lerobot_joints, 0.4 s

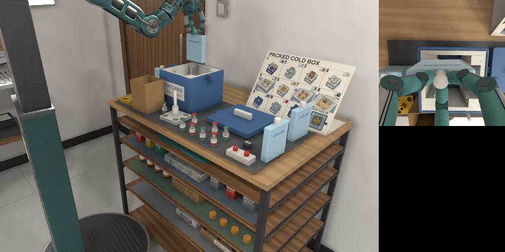R joints -1 48 87 39 -99 126, 651 85 1222, 25 4 -97, -33 -93 -13, 15, tips 0 -19 152, 14 8 153, -11 6 152. Torso joints 845. Base. Camera -208 -1138 1438, 50 75 -44, 83 -56 0
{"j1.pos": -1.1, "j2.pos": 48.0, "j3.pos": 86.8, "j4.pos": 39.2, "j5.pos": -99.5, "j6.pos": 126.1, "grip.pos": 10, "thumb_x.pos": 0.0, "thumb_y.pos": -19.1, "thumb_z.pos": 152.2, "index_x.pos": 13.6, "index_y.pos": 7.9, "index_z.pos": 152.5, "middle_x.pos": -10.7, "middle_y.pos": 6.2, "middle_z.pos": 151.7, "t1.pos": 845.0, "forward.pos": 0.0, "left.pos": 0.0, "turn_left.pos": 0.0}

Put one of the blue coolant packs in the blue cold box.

{"j1.pos": 2.6, "j2.pos": 49.8, "j3.pos": 81.5, "j4.pos": 40.8, "j5.pos": -98.3, "j6.pos": 121.9, "grip.pos": 0, "thumb_x.pos": 0.0, "thumb_y.pos": 4.9, "thumb_z.pos": 138.2, "index_x.pos": -13.8, "index_y.pos": -11.1, "index_z.pos": 132.4, "middle_x.pos": 14.5, "middle_y.pos": -8.2, "middle_z.pos": 132.4, "t1.pos": 845.1, "forward.pos": 0.0, "left.pos": 0.0, "turn_left.pos": 0.0}
